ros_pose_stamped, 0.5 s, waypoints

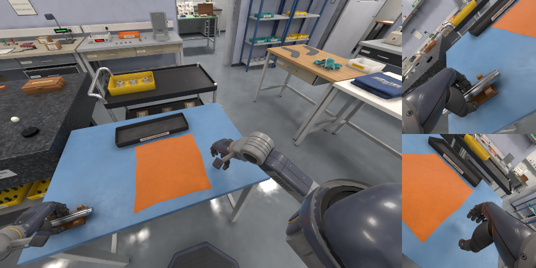R 412 -195 870, 3 1 -100, 98 21 3, 59, tips 15 10 124, 21 83 125, 4 84 125, -12 84 122, -27 87 110. L 372 385 824, 11 0 -99, -99 3 -11, 26, tips 15 -18 124, 20 -60 124, 4 -58 124, -12 -58 121, -28 -74 109. Base. Camera 109 -24 1377, 67 -20 -72, -29 -96 0
right_pose: {position: {x: 0.4122, y: -0.1951, z: 0.8705}, orientation: {x: 0.629, y: 0.777, z: 0.013, w: 0.010}}
right_gripper: {position: 0.0586}
right_thumb: {thumb_x: 0.0147, thumb_y: 0.0101, thumb_z: 0.1244}
right_index: {index_x: 0.0210, index_y: 0.0834, index_z: 0.1253}
right_middle: {middle_x: 0.0041, middle_y: 0.0840, middle_z: 0.1254}
right_ring: {ring_x: -0.0124, ring_y: 0.0845, ring_z: 0.1217}
right_little: {little_x: -0.0274, little_y: 0.0866, little_z: 0.1095}
left_pose: {position: {x: 0.3725, y: 0.3846, z: 0.8241}, orientation: {x: -0.697, y: 0.715, z: -0.038, w: 0.038}}
left_gripper: {position: 0.0261}
left_thumb: {thumb_x: 0.0154, thumb_y: -0.0179, thumb_z: 0.1244}
left_index: {index_x: 0.0205, index_y: -0.0596, index_z: 0.1242}
left_middle: {middle_x: 0.0037, middle_y: -0.0585, middle_z: 0.1241}
left_ring: {ring_x: -0.0122, ring_y: -0.0585, ring_z: 0.1212}
left_little: {little_x: -0.0275, little_y: -0.0739, little_z: 0.1092}
base: {forward: 0.0000, left: 0.0000, turn_left: 0.000}

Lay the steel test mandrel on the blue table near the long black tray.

right_pose: {position: {x: 0.4125, y: -0.1948, z: 0.8704}, orientation: {x: 0.629, y: 0.777, z: 0.013, w: 0.009}}
right_thumb: {thumb_x: 0.0146, thumb_y: 0.0097, thumb_z: 0.1244}
right_index: {index_x: 0.0210, index_y: 0.0834, index_z: 0.1255}
right_middle: {middle_x: 0.0041, middle_y: 0.0839, middle_z: 0.1254}
right_ring: {ring_x: -0.0125, ring_y: 0.0843, ring_z: 0.1217}
right_little: {little_x: -0.0274, little_y: 0.0867, little_z: 0.1095}
left_pose: {position: {x: 0.3801, y: 0.3643, z: 0.8684}, orientation: {x: -0.700, y: 0.712, z: -0.036, w: 0.038}}
left_gripper: {position: 0.0000}
left_thumb: {thumb_x: 0.0169, thumb_y: -0.0467, thumb_z: 0.1177}
left_index: {index_x: 0.0205, index_y: -0.0463, index_z: 0.1201}
left_middle: {middle_x: 0.0047, middle_y: -0.0491, middle_z: 0.1221}
left_ring: {ring_x: -0.0126, ring_y: -0.0571, ring_z: 0.1207}
left_little: {little_x: -0.0278, little_y: -0.0707, little_z: 0.1091}
